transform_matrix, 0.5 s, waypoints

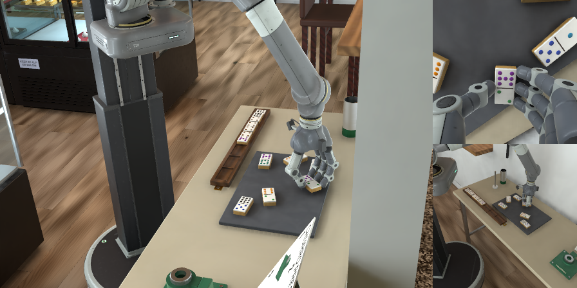R 631 276 45, 0 0 -100, 2 100 0, 31, tips 0 -27 175, 30 27 178, 0 27 178, -30 26 178. Base. Camera 1799 -590 963, -79 39 -48, 47 88 -6
matrix: -1.000 0.022 0.001 0.631 0.022 1.000 -0.001 0.276 -0.001 -0.001 -1.000 0.045; gripper: 0.031; thumb: 0.000 -0.027 0.175; index: 0.030 0.027 0.178; middle: 0.000 0.027 0.178; ring: -0.030 0.026 0.178
base: 0.000 0.000 0.000

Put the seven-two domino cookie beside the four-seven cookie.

matrix: -0.975 0.224 -0.002 0.556 0.224 0.975 0.004 0.262 0.003 0.003 -1.000 0.095; gripper: 0.016; thumb: 0.000 -0.018 0.173; index: 0.030 0.020 0.177; middle: 0.000 0.022 0.177; ring: -0.030 0.020 0.177
